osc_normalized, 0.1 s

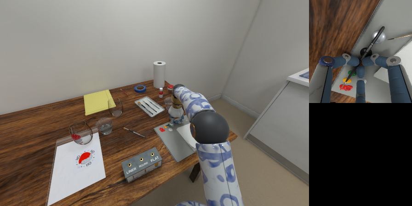R 553 279 5, 0 0 -100, -61 -79 0, 8, tips 0 -12 133, 10 6 133, -11 7 133. Base. Camera 19 186 579, 72 32 -61, 40 -91 0

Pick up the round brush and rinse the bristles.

[0.000, 0.000, 0.000, 0.000, 0.000, 0.000, 0.96, 0.000, 0.000, 0.000, -0.006, -0.005, 0.001, 0.013, -0.005, 0.003, 0.000, 0.000, 0.000]
